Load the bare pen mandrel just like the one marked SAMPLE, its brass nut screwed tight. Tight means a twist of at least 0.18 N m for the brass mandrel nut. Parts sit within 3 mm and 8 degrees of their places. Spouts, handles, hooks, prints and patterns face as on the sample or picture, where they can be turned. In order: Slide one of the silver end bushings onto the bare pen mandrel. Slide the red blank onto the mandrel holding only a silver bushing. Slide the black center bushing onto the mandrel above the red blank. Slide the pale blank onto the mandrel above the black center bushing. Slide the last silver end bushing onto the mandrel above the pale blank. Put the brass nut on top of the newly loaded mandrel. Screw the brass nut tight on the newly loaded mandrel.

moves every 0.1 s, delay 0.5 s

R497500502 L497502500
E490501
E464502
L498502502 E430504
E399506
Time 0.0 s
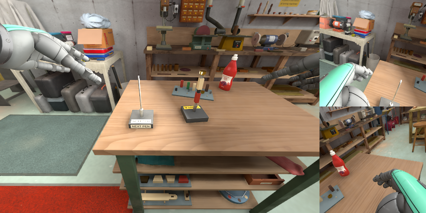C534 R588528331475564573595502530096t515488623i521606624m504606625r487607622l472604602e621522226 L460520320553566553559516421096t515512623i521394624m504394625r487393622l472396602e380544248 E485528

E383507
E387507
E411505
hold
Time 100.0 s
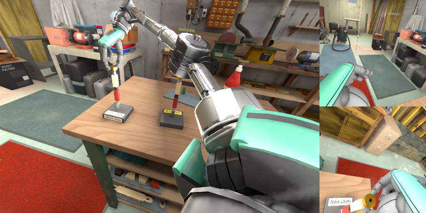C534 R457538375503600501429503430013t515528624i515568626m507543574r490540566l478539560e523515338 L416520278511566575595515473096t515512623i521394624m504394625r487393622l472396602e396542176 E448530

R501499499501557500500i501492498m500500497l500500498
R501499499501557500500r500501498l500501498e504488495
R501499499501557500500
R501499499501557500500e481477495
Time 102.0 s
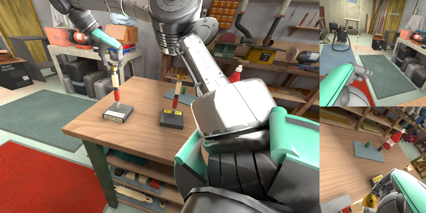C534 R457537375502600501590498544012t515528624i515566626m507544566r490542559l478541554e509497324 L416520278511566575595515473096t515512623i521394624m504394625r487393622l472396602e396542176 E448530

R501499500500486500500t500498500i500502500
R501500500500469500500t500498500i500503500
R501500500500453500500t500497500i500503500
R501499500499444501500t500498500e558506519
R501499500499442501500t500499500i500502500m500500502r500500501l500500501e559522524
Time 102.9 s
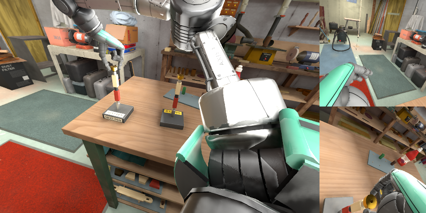C534 R458538375502600501564498576017t515524624i515569626m507544566r490542559l478541554e521494326 L416521278511566575595515473096t515512623i521394624m504394625r487393622l472396602e396542176 E448530

R500499501500442500500i500499500m500500502r500500502
R500500500499442500500m500500502e514518504
R500501501499443501500l501499502
R499500501498443501500
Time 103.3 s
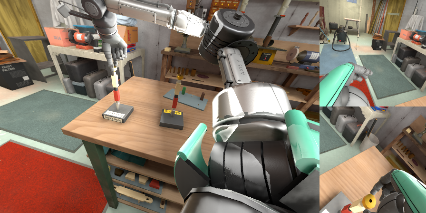C534 R457538375502600500488500599019t514523624i515571626m507544570r490541562l478540556e543504334 L416521278511566575595515473096t515512623i521394624m504394625r487393622l472396602e396542176 E448530

R499501501498442500500
R498500500499441500500e463498505
R498501500499442500500
R498500500499444501500l500500501
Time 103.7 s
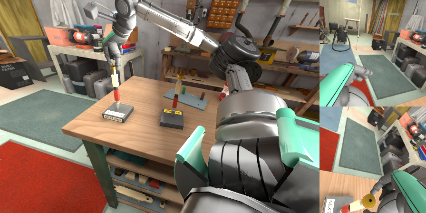C534 R457538375504600501420502560019t514523624i515571626m506544573r490540565l478540557e553514337 L416520278511566575595515473096t515512623i521394624m504394625r487393622l472396602e396542176 E448530

R499500499499451501500
R499500499500460500500
R500501499500471499500
R500501498500484499500
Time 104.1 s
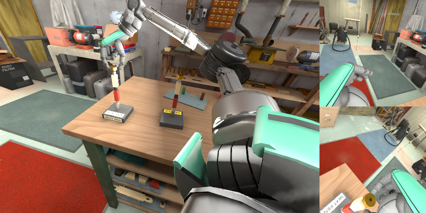C534 R457538375503600501401503484019t514523624i515571626m506544574r490541566l479539559e545516339 L416520278511566575595515473096t515512623i521394624m504394625r487393622l472396602e396542176 E448530

hold
hold
hold
R500499500500501499500t500501501i500496500
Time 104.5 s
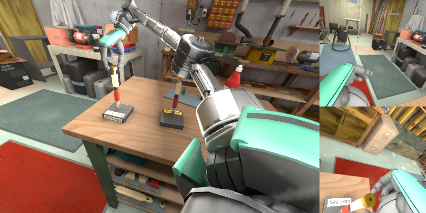C534 R457538375501600501434502425019t514523624i515571626m506544574r490541566l479539560e522515338 L416520278511566575595515473096t515512623i521394624m504394625r487393622l472396602e396542176 E448530

R499499500500503500500t500504501i500494500
R499499500501505500500i500494500
R501499500501507500500t500506500
R502500500500511500500t500507499i500499499e523497507
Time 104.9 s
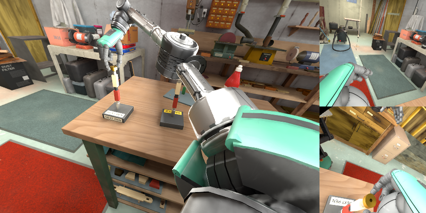C534 R457538375502600501446502416019t514523624i515571626m506544574r490541566l479539560e513515335 L416520278511566575595515473096t515512623i521394624m504394625r487393622l472396602e396542176 E448530

R502500501499517500500t500502499i500496499
R501500501500530500500t501505498i501491498m500500499r500500499l500500499
R501499500500543500500t502505499i501489498m500500497r500500497l500500497
R503499500501552501500i501491498
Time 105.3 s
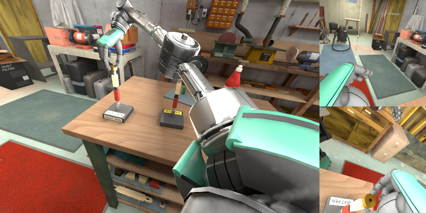C534 R457538375502600501443502418014t515526625i515567626m506544574r490541566l479539560e515515336 L416520278511566575595515473096t515512623i521394624m504394625r487393622l472396602e396542176 E448530

R503499500501556501500t502506499m500500497r500500497e557502497
R502499499501557501500m500500497r500500497l501501498
R502499498500557501500m500500497l501501498
R501500499500557501500
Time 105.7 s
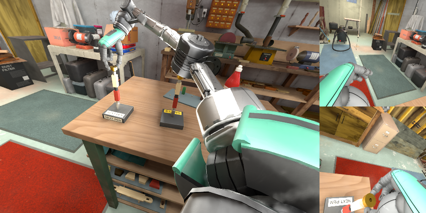C534 R457538375503600501424503435012t514528624i515567626m506544574r490541566l479539560e527515339 L416521278511566575595515473096t515512623i521394624m504394625r487393622l472396602e396542176 E448530

R501500499501557500500m500500497r500501498l500500498e507488494
R501499498501557500500
R500499498501558500500
R500499499501558499500e470475495
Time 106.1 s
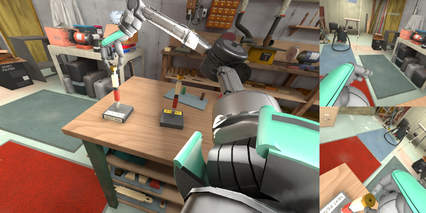C534 R457539375504600501400504504011t514529624i515566626m506544570r490540562l479540557e549516339 L416520278511566575595515473096t515512623i521394624m504394625r487393622l472396602e396542176 E448530

R499499499501558499500
R499499499501557499500e454475491
R499500499501557499500
R499499500501558499500
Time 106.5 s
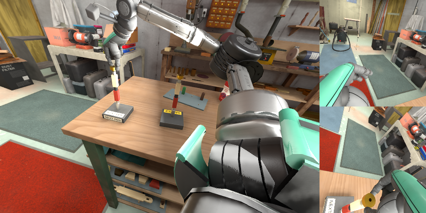C534 R458539375502600500433502574011t514529624i515566626m506544567r490541559l479540554e553512336 L416520278511566575595515473096t515512623i521394624m504394625r487393622l472396602e396542176 E448530

R499500500500558499500e443493487
R498500500500553499500t504507499i501494499e445493482
R498501500500546499500e448489475
R499500500501531499500e463490478
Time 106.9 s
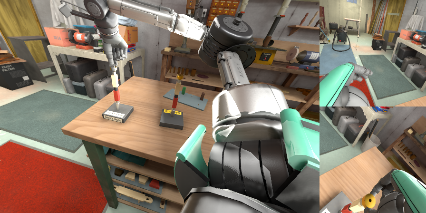C534 R458538375501600500506500600011t514528624i515565625m506544566r490541559l479540554e539503334 L416520278511566575595516473096t515512623i521394624m504394625r487393622l472396602e396542176 E448530

R499498501
hold
hold
hold
